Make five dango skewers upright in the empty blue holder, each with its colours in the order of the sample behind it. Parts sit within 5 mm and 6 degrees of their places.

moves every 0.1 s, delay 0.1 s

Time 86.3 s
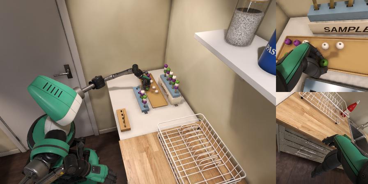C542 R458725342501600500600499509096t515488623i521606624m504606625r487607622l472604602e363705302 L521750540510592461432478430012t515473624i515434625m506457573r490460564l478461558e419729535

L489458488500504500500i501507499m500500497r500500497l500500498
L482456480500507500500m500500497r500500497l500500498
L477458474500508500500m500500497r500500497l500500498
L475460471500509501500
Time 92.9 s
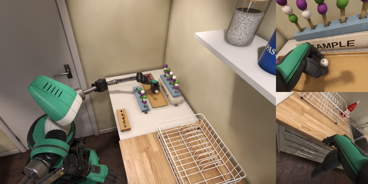C542 R458725342501600500600499509096t515488623i521606624m504606625r487607622l472604602e363705302 L541750533531593482425513435015t515476625i515435626m506456574r490460566l478461560e426733529

Lt500495499i501506498m500500499l501500499
Lt500492498i501508497m500500497r500500497l501500497
hold
Lt500491498m500500497r500500497
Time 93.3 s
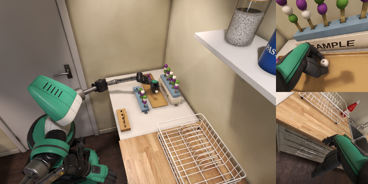C542 R458725342501600500600499509096t515488623i521606624m504606625r487607622l472604602e363705302 L541750533531594482425512435014t515475625i516437626m506456573r490460565l479461559e426733529

L500498500t500493499i500506499m500500497r500500497l500500497
L500491500m500500497
L499482500m500500497r500499498l500499498
L494470498500501499500
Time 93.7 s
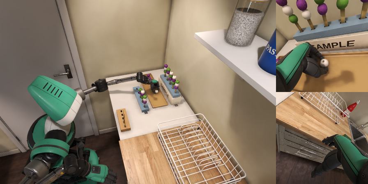C542 R458725342501600500600499509096t515488623i521606624m504606625r487607622l472604602e363705302 L541749533531594482425512435013t515475625i515437626m507456569r490460561l479461555e426732529

L487463495500502500500
L477461492500503500500
L468464489500504500500e482491518
L463467488500505500500e479492520
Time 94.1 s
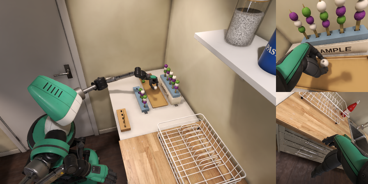C542 R458725342501600500600499509096t515488623i521606624m504606625r487607622l472604602e363705302 L536736531531593482424513437013t515475625i515437626m507456568r490459560l479460554e424728531

L462468487500506500500e480493518
L462469487499506501500t501492498i501507498r500499500
L462469486499506501500t501491498
L463470487500505501500i501508498m500500499r500499499l500499499
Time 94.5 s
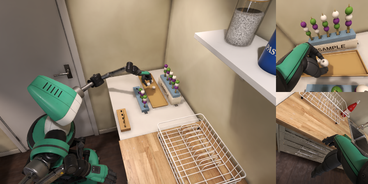C542 R458725342501600500600499509096t515488623i521606624m504606625r487607622l472604602e363705302 L521722525530593479419513443013t515475625i515437626m507456568r490459560l479460554e416725538

L466472489500505501500t501491498i501509498m500500498r500499498
L474478491l500499498
L483486494499503500500m500500498r500499498
L492493497
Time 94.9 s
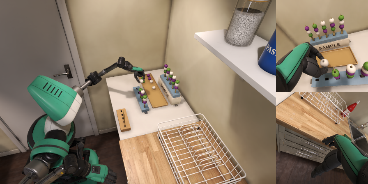C542 R458725342501600500600499509096t515488623i521606624m504606625r487607622l472604602e363705302 L508712520528593478416513448013t515474625i515437626m507456566r490458559l478459554e411723541

Lt501493499i501507498
Lt501494499i501506498m500500501r500501501l501501501
Lm500500502r500501502l501501502
L500500498
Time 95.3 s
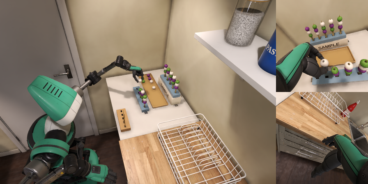C542 R458725342501600500600499509096t515488623i521606624m504606625r487607622l472604602e363705302 L505709519528593477415513449013t515475625i515437626m507456565r490458558l478459552e410723542

L502500492m500500502
L504501486
L504501484499500500500
L503501487
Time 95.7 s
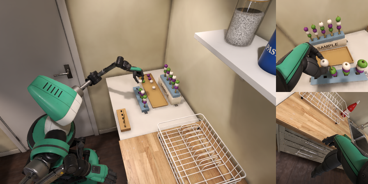C542 R458725342501600500600499509096t515488623i521606624m504606625r487607622l472604602e363705302 L506709516528593477415513449013t516475625i515437626m507456567r490458560l479460554e411723541

L501502493
L500504498
L500505501
L500507501e494500504
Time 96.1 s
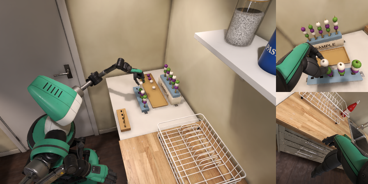C542 R458725342501600500600499509096t515488623i521606624m504606625r487607622l472604602e363705302 L507711513528593476415512449013t516475625i515437626m507456568r490458560l479460554e413723540

L500512500e493502505
L499516500
L499518500
L499516500
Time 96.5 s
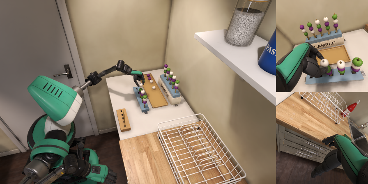C542 R458725342501600500600499509096t515488623i521606624m504606625r487607622l472604602e363706302 L507714513528593476415512449013t516475625i515437626m507456568r490458560l479460554e410724542

L500510500
hold
L500500500
hold
Lt500495499i500504499r500500501
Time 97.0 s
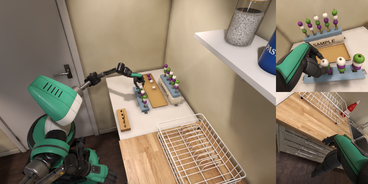C542 R458725342501600500600499509096t515488623i521606624m504606625r487607622l472604602e363706302 L507720513528593476415512449013t516475625i515437626m507456568r490458560l479460554e408726543

L499500500t500498500i500501500r500500501
L500501500t500501500i500499500r500500499
L500501500t500502500i500499500r500500499
Lt500502500i500499500
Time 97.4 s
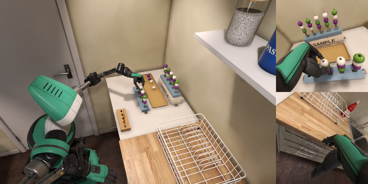C542 R458725342501600500600499509096t515488623i521606624m504606625r487607622l472604602e363706302 L507720513528593476415512449015t515476625i515436626m507456568r490459560l479460554e408726543

L499498500t500502500i500498500
L498496502t500505500i500493500m500500501r500500501l500500501
L495494508t500504499i500493499m500501503r500500502l500501502
L490494513t500501499m500501504l500502503
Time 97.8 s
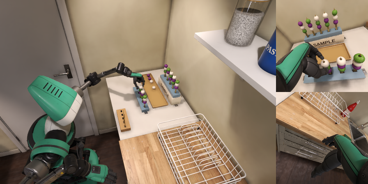C542 R458725342501600500600499509096t515488623i521606624m504606625r487607622l472604602e363706302 L507720513528593476415512449021t515480625i515431626m507456568r490459560l479460555e408726543

L483492511500501500500t500498500r500500502
L476491503500502501500m499500503r499500502l500500502
L470493486500504502500
L469496470500505502500r500500502l501500502
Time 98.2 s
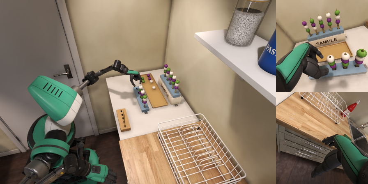C542 R458725342501600500600499509096t515488623i521606624m504606625r487607622l472604602e363706302 L499716516527593475414512450021t515479625i515428625m506457573r490459563l478461558e403726546

L472501459499506502500m500499501r500500502
L476506455499506503500l500500501
L479510453499506503500r500501501e506499497
L482512452499506503500r500501501e510499495
